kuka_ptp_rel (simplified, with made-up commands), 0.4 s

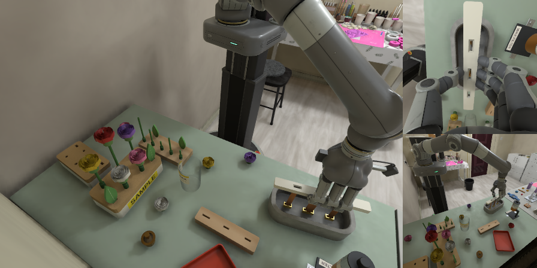R joints -42 71 37 60 -60 72 36, 416 617 137, 0 0 -100, 92 39 0, 25, tips 0 -25 176, 30 24 178, 0 24 178, -30 24 178. Torso joints 937. Camera 885 583 683, -52 -48 -70, -68 74 0

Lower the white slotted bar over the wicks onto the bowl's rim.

PTP_REL {A1 -0.36, A2 0.69, A3 -0.18, A4 -0.82, A5 -0.03, A6 0.00, A7 -0.14}
GRIP(10.4)
